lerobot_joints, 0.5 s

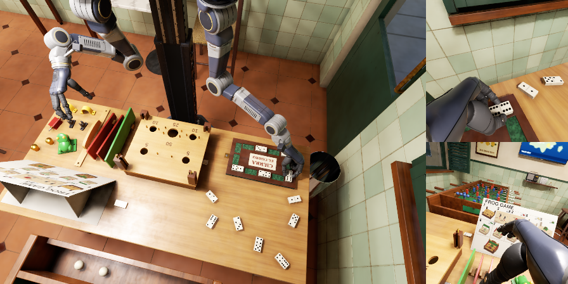R joints 14 -13 41 138 57 -91 -11, 330 -271 1054, 30 40 -87, 95 -23 22, 96, tips 15 -12 123, 21 106 124, 4 106 125, -13 107 122, -28 104 102. L joints 48 10 4 74 3 -38 39, 421 566 810, 50 -7 -86, -14 -99 0, 10, tips 17 -30 124, 16 -64 125, 7 -45 63, -10 -43 56, -22 -42 51. Torso joints 670. Base. Camera 833 253 1789, -48 -3 -88, -9 100 2
{"right_j1.pos": 13.9, "right_j2.pos": -12.7, "right_j3.pos": 41.3, "right_j4.pos": 138.1, "right_j5.pos": 57.1, "right_j6.pos": -91.4, "right_j7.pos": -10.6, "right_grip.pos": 100, "right_thumb_x.pos": 14.9, "right_thumb_y.pos": -12.0, "right_thumb_z.pos": 123.1, "right_index_x.pos": 21.1, "right_index_y.pos": 105.6, "right_index_z.pos": 124.2, "right_middle_x.pos": 3.9, "right_middle_y.pos": 106.3, "right_middle_z.pos": 125.3, "right_ring_x.pos": -12.6, "right_ring_y.pos": 106.7, "right_ring_z.pos": 121.6, "right_little_x.pos": -28.2, "right_little_y.pos": 104.3, "right_little_z.pos": 102.2, "left_j1.pos": 48.2, "left_j2.pos": 9.8, "left_j3.pos": 3.6, "left_j4.pos": 74.3, "left_j5.pos": 3.5, "left_j6.pos": -37.5, "left_j7.pos": 38.8, "left_grip.pos": 10, "left_thumb_x.pos": 16.6, "left_thumb_y.pos": -29.7, "left_thumb_z.pos": 124.0, "left_index_x.pos": 15.8, "left_index_y.pos": -64.1, "left_index_z.pos": 125.0, "left_middle_x.pos": 6.9, "left_middle_y.pos": -44.9, "left_middle_z.pos": 62.8, "left_ring_x.pos": -9.9, "left_ring_y.pos": -43.4, "left_ring_z.pos": 55.6, "left_little_x.pos": -21.9, "left_little_y.pos": -42.2, "left_little_z.pos": 50.6, "t1.pos": 670.4, "forward.pos": 0.0, "left.pos": 0.0, "turn_left.pos": 0.0}

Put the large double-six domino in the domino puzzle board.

{"right_j1.pos": 13.8, "right_j2.pos": -12.7, "right_j3.pos": 41.3, "right_j4.pos": 138.2, "right_j5.pos": 57.0, "right_j6.pos": -91.4, "right_j7.pos": -10.5, "right_grip.pos": 100, "right_thumb_x.pos": 14.9, "right_thumb_y.pos": -12.0, "right_thumb_z.pos": 123.1, "right_index_x.pos": 21.1, "right_index_y.pos": 105.6, "right_index_z.pos": 124.3, "right_middle_x.pos": 3.9, "right_middle_y.pos": 106.3, "right_middle_z.pos": 125.3, "right_ring_x.pos": -12.6, "right_ring_y.pos": 106.7, "right_ring_z.pos": 121.6, "right_little_x.pos": -28.2, "right_little_y.pos": 104.3, "right_little_z.pos": 102.2, "left_j1.pos": 48.3, "left_j2.pos": 9.8, "left_j3.pos": 3.6, "left_j4.pos": 74.2, "left_j5.pos": 3.5, "left_j6.pos": -37.5, "left_j7.pos": 38.7, "left_grip.pos": 15, "left_thumb_x.pos": 16.5, "left_thumb_y.pos": -25.7, "left_thumb_z.pos": 124.3, "left_index_x.pos": 16.3, "left_index_y.pos": -67.9, "left_index_z.pos": 125.2, "left_middle_x.pos": 6.9, "left_middle_y.pos": -45.0, "left_middle_z.pos": 62.8, "left_ring_x.pos": -10.0, "left_ring_y.pos": -43.7, "left_ring_z.pos": 55.4, "left_little_x.pos": -21.5, "left_little_y.pos": -42.2, "left_little_z.pos": 50.6, "t1.pos": 670.3, "forward.pos": -0.1, "left.pos": 0.1, "turn_left.pos": 0.0}
